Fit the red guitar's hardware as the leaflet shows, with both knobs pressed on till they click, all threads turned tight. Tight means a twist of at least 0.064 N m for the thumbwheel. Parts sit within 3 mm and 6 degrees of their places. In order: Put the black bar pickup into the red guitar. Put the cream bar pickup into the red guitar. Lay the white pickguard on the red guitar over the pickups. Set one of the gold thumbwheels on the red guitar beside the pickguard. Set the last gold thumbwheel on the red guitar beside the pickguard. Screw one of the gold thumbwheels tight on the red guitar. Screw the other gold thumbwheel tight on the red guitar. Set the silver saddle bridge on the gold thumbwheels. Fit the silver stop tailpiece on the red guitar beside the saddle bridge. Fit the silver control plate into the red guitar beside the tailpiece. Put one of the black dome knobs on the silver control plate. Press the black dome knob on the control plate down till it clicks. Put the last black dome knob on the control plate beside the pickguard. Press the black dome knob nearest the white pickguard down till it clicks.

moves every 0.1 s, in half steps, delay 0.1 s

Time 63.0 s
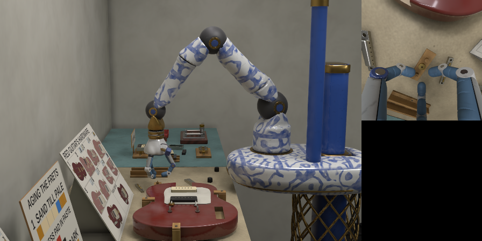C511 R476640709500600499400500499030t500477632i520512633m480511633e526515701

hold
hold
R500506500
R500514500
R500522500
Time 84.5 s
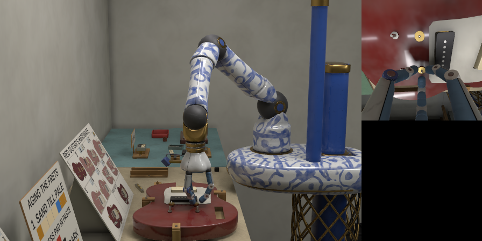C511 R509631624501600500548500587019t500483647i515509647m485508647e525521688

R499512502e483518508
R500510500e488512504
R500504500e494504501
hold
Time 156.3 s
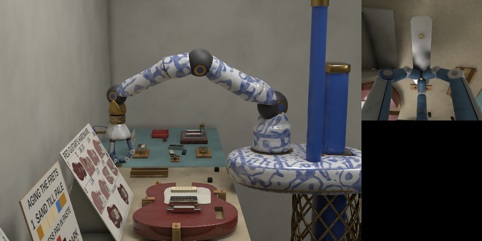C511 R443624708499600499542501591006t500489633i509505633m491506633e515533691

R593492524501480498500
R593496519501478498500
R594498510501476498500
R593498495501474498500
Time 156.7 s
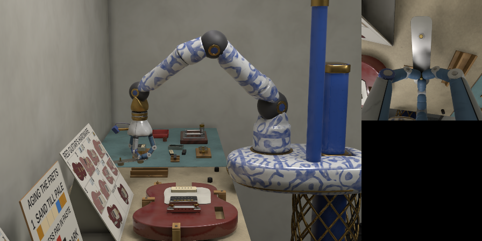C511 R463623713499600499528501596006t500489633i509505633m491506633e527518692

R593498480501472498500
R587498464501468498500
R579500450501466498500
R567500436501468498500
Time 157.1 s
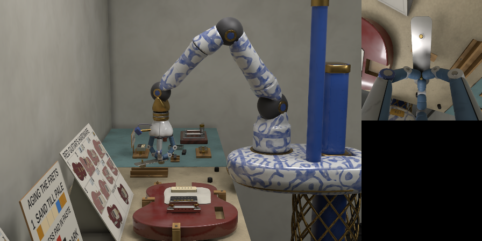C511 R482623707499600500506500600006t500489633i509505633m491506633e540507693

R559500426499468497500
R550498418499468497500
R544498416500470500500
R541500414500470500500
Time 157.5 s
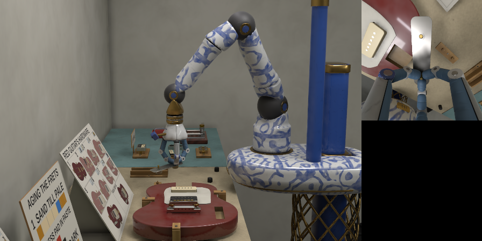C511 R494623691500600500482500598006t500489633i509505633m491506633e550502691

R540500411498470499500
R539500413498470499500
R539498413500470500500
R539498413500470500500t500509493m511493491
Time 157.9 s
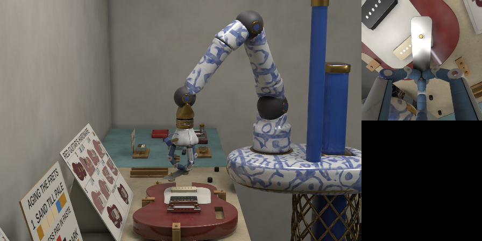C511 R503623672499600500460500592006t500489633i509505633m491506633e556501687

R539498413498470499500
R540500416498472499500e522508471
R540500416498470499500
R539500413498470499500
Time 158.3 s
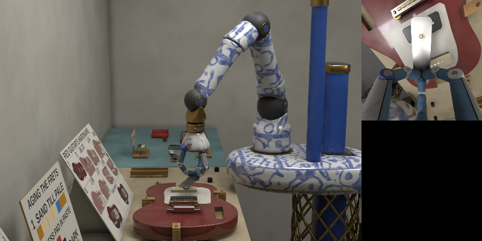C511 R511623654500600501441499581006t500489633i509505633m491505633e561502681

R539500413498470499500
R539504413500470500500
R538508415498472499500
R537514424498474499500
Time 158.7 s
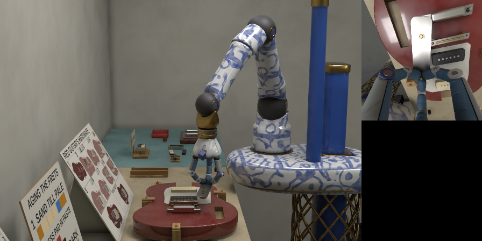C511 R518623637500600501426499567006t500489633i509505633m491505633e564505674

R533518433498476499500
R525524449497482501500
R515528467497488501500
R507524483
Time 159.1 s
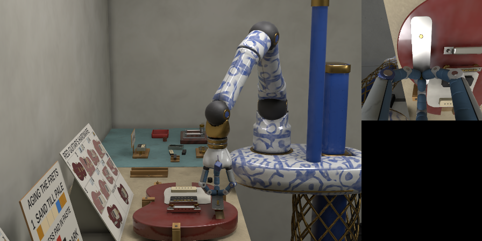C511 R525628621500600500415500553006t500489633i509505633m491505633e565510667

R502516494500498500500m510492492
R500508500
hold
hold
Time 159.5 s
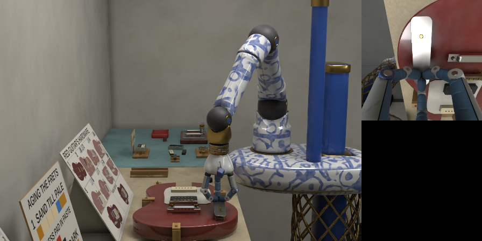C511 R526632620500600501414500551006t500489633i509505633m491505633e565513664

hold
R500500500494500498500
R499502502491500496500
R499506504489500495500
